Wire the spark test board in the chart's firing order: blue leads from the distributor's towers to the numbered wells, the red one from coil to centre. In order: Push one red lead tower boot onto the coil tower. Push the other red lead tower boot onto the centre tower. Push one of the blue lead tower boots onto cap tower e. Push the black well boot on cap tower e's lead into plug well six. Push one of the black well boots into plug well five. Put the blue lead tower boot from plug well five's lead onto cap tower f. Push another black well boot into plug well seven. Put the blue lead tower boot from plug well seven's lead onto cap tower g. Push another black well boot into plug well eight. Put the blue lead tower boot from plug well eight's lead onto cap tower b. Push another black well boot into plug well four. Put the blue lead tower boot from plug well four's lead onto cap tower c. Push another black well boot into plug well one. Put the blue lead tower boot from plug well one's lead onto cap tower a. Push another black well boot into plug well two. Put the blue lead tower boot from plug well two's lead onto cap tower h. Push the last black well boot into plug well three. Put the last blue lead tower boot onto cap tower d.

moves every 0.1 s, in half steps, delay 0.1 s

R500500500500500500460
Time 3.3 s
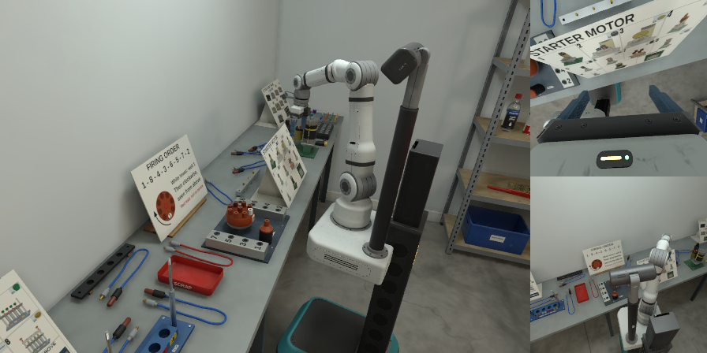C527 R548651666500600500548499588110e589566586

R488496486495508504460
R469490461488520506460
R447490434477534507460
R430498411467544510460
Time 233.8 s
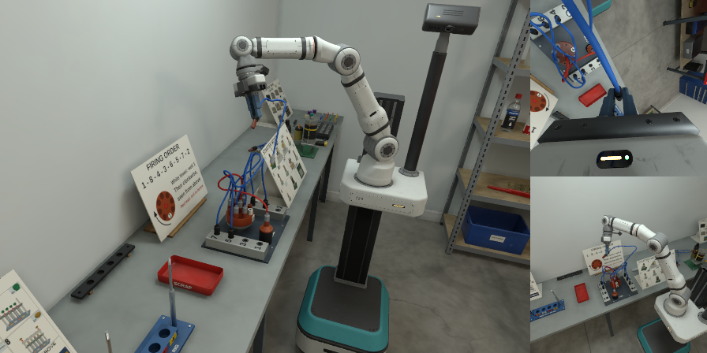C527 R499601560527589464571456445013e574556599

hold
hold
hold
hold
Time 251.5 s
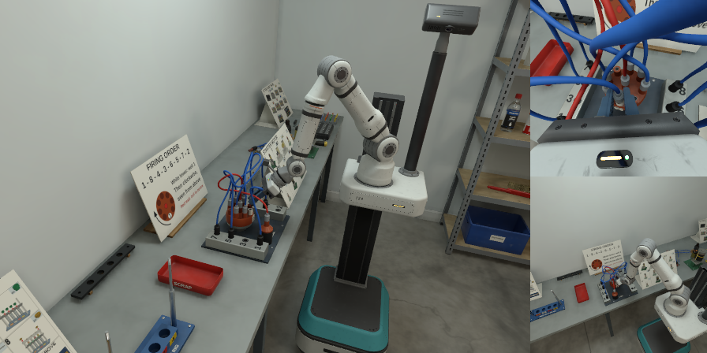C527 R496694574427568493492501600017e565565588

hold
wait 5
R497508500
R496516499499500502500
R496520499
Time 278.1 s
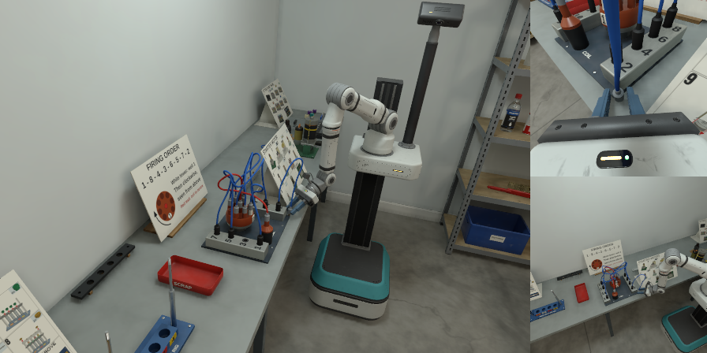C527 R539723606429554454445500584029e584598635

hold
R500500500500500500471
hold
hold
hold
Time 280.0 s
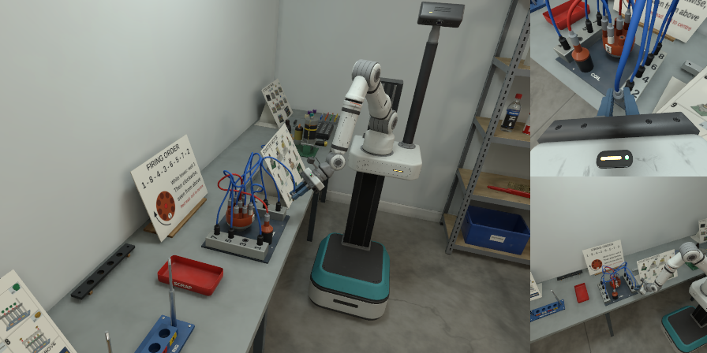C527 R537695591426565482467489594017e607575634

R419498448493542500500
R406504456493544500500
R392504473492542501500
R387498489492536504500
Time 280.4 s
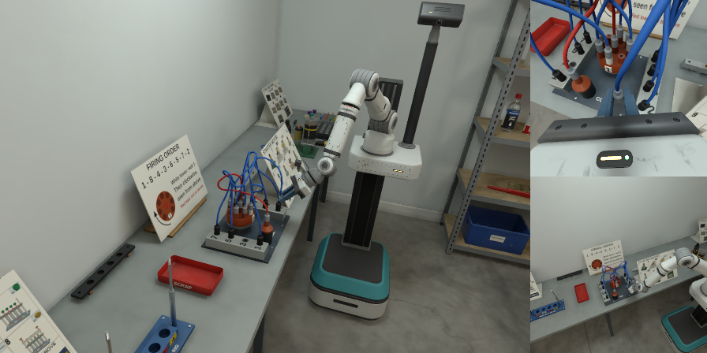C527 R520695581425566502496494600017e601587627

R396490508493526510500
R412486516494518511500
R434488517496512509500
R450494512498506506500
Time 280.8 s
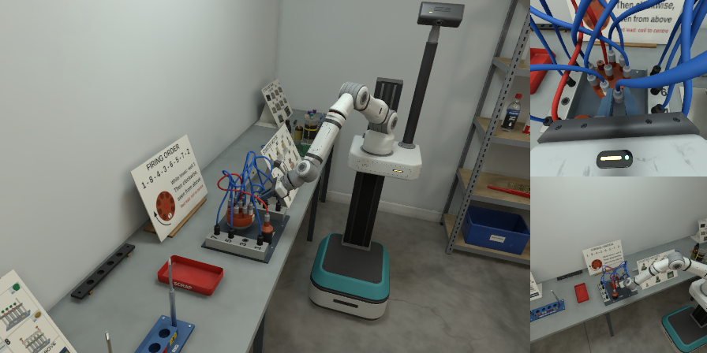C527 R500693582422562512514498599017e593597627

R474498508
R490498503
R500498500500500500500
hold
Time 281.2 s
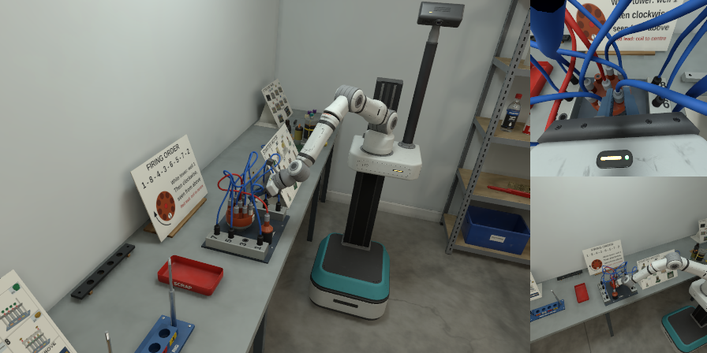C527 R495693583421561513516499599017e591598628

hold
hold
hold
hold
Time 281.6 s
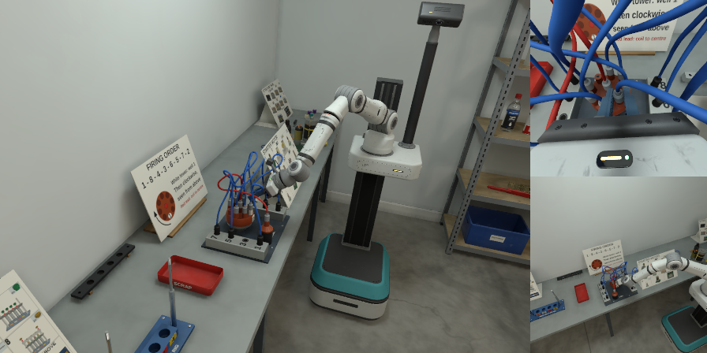C527 R495693583422561513516499599017e591598628

hold
R496508502
R490516503500500497500
R490520503
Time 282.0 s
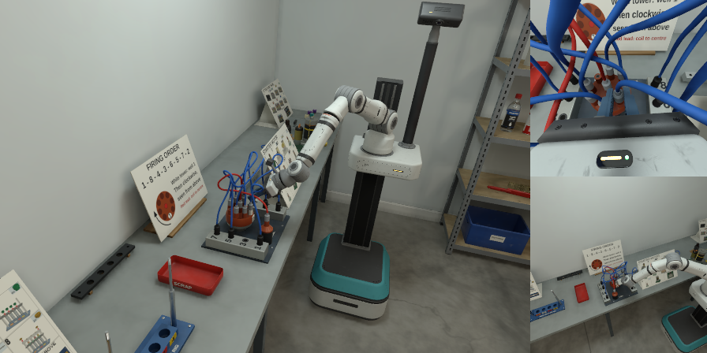C527 R494695583422561513516499599017e590600627

R496514502
R502512501
R502512501
R500510500
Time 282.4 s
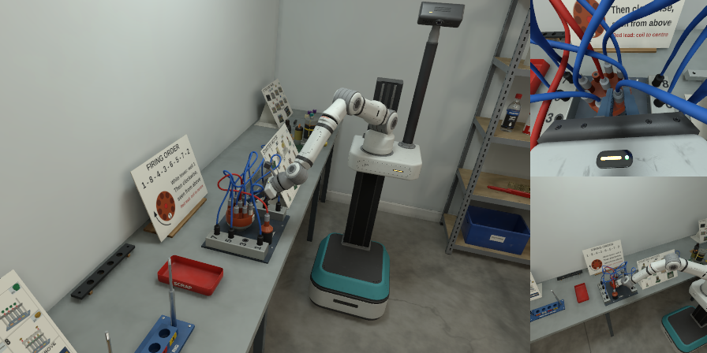C527 R494697584422561513516500599017e590602627

hold
hold
R499516502
R499526502
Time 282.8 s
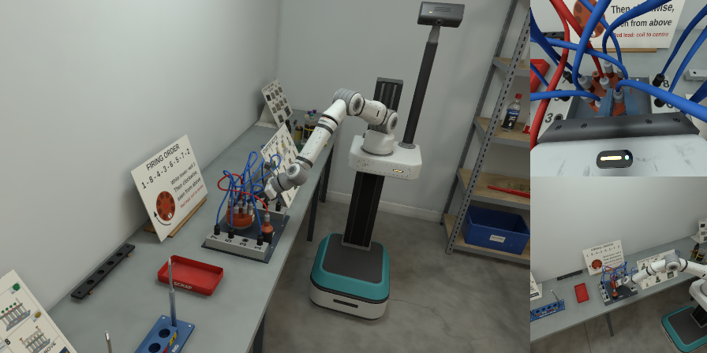C527 R494698584422561513516500599017e589602627

R496532502
R496534502
R494536501
R494530501
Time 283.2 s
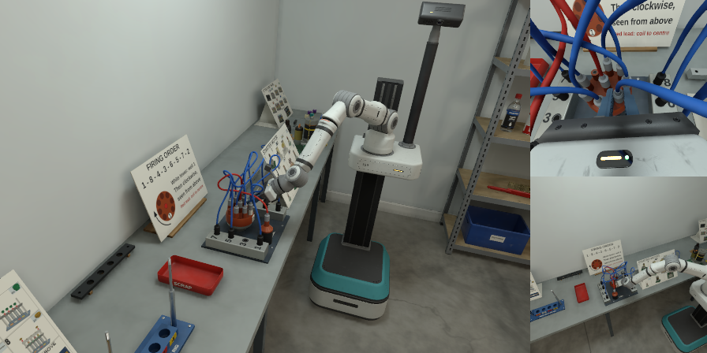C527 R494700584421560513516500599018e589604626

R497512500500498497500
R500502500
R502498501
hold
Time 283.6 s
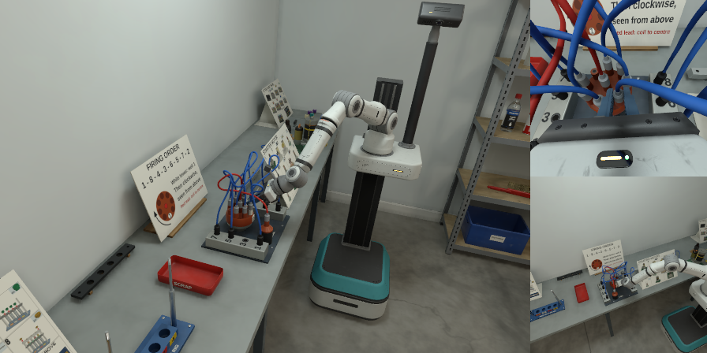C527 R494700583422561512515500599017e589603627

hold
R502498501500500500510
R500500500500500500509
hold
hold
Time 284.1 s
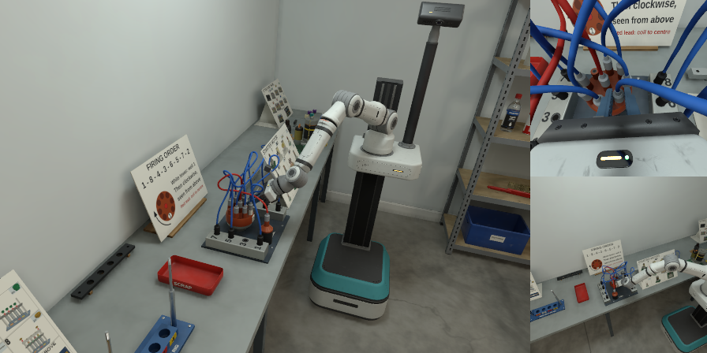C527 R494700583422561512515500599026e589603627

hold
R503496500
R508494499
R520484497
R531476496
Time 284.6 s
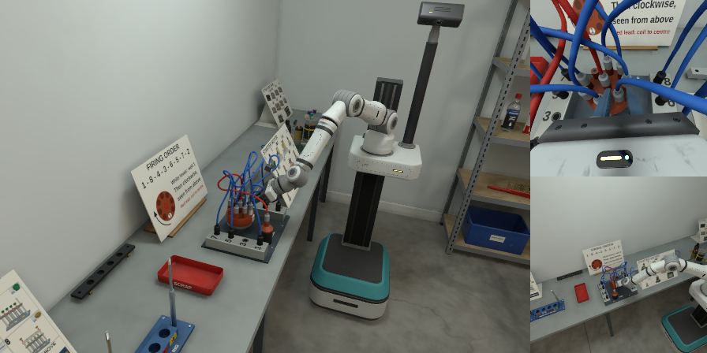C527 R496699583422561512515500599026e590602627

R542466494
R550462493
R557454491
R563450490
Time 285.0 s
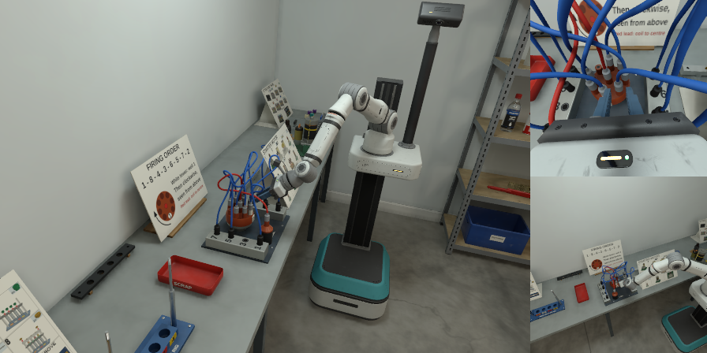C527 R505691582422561512515500599026e596593627

R563448490
R562450492501502498488
R566446493
R574436496
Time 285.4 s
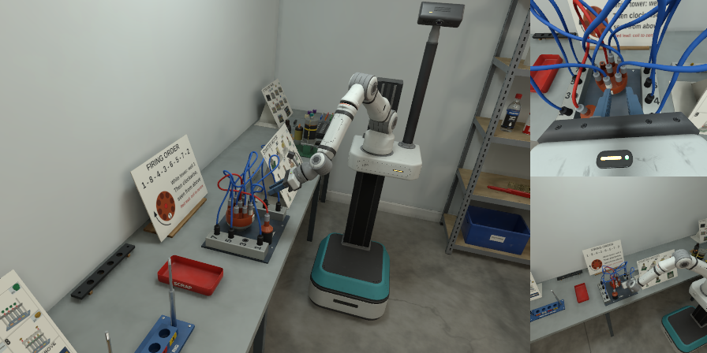C527 R518681580422561513516499599020e605582628

R572422525500504500500
R562414560500506500500
R538422599500508500500
R516434621501510498500
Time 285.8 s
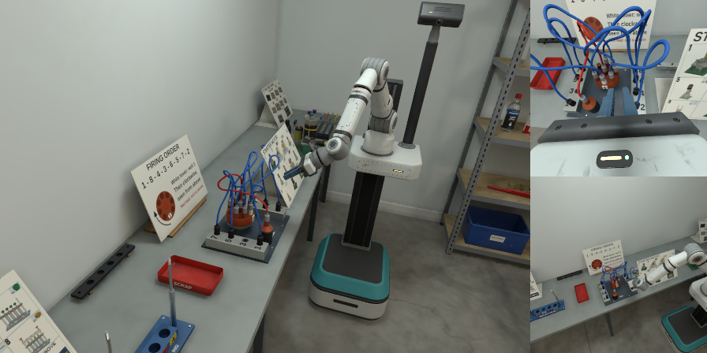C527 R531665590422561515519500598014e615566638

R499448633501512498500
R493456638498512499500
R489462640494510501500
R484466639490508500500
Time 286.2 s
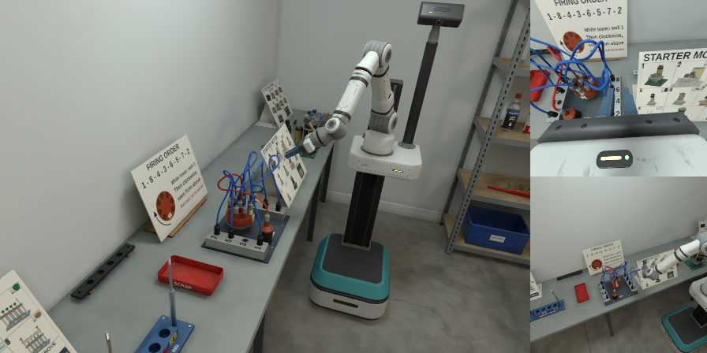C527 R530655617424562519525501597014e619554655

R478472634484506498500
R471474631475504496500
R457474623465500496500
R447474616458496493500
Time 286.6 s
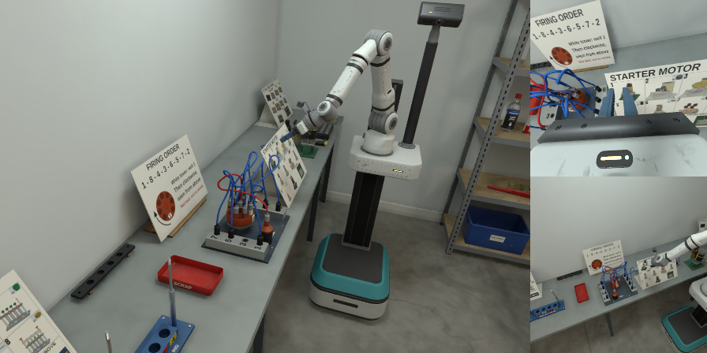C527 R524650643425566510528517595014e623546674

R447480603456492489500
R451482591455490486500
R458488594457488480500
R465496612460486470500
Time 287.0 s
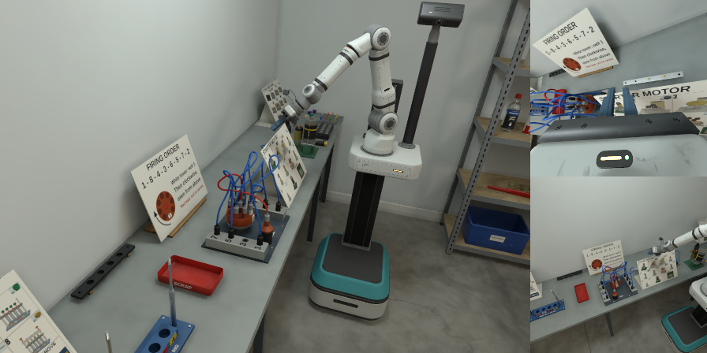C527 R514646664433572484525543587014e624544688

R478510631465488461500
R492524642471492455500
R503538641477496455500
R507550639482498454500
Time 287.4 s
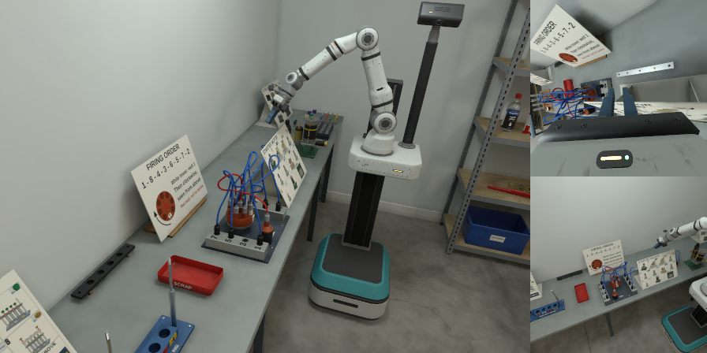C527 R512650691457582463534552578014e612548701

R511560637487500455500
R514568634490502454500
R519576627491504456500
R519584623493506460500
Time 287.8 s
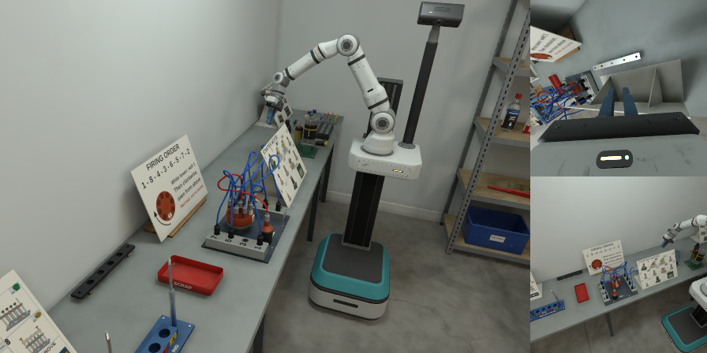C527 R515663719484588456551546573014e596560716

R523590618495506461500
R528594612494506462500
R533600605495506464500
R538604602495506464500
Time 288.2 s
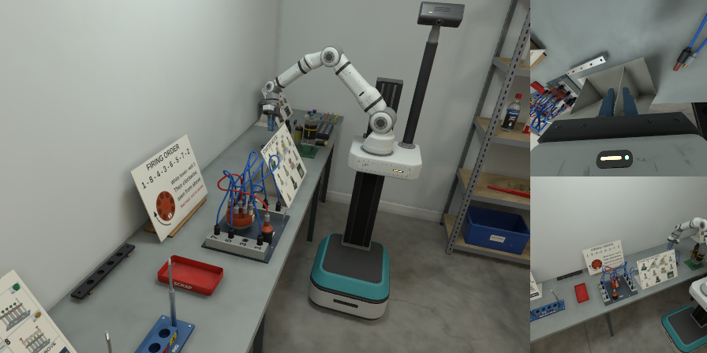C527 R521682742506588452565533569014e584578733

R543608596497506465500
R547610586495506466500
R549604575497506470500
R548594562498504473500
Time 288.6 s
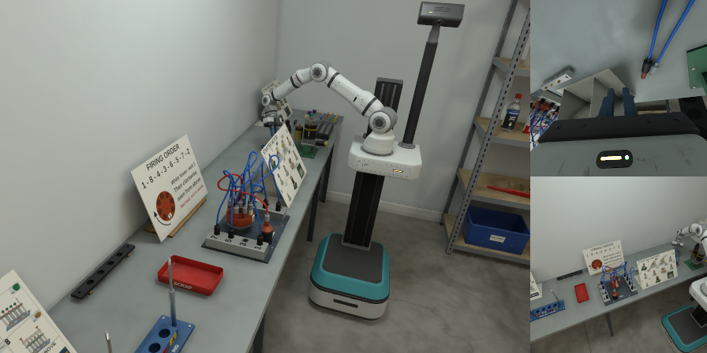C527 R530704761524582448574519565014e577601747

R543576543499504479500
R535560524499502484500
R523536510502502491500
R510516503
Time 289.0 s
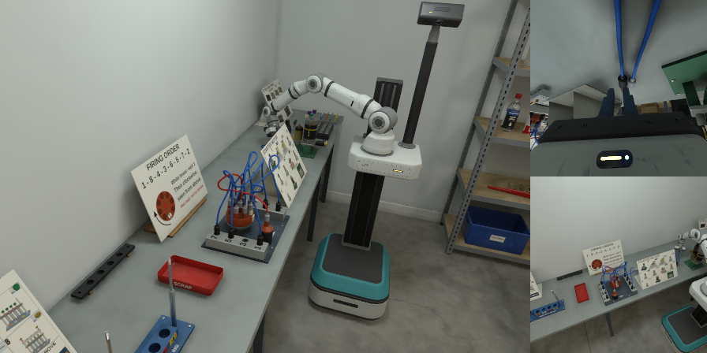C527 R537717767533578447577511563014e576613753

R503502500500500500500
hold
R498500499
R496516502505498494500
R494542505511496486500
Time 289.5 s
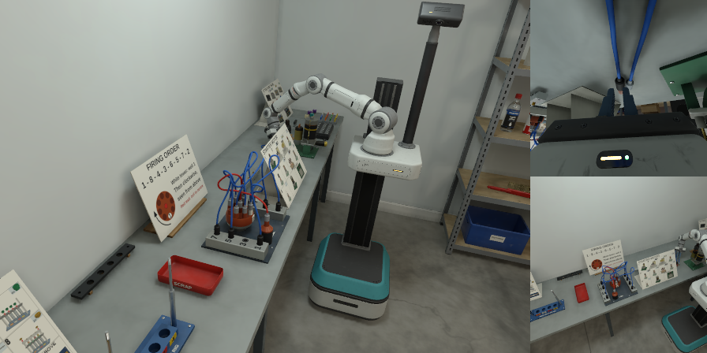C527 R538718767533578447577510563014e575615753

R497554500512498484500
R506546492
R511528488
R508518489
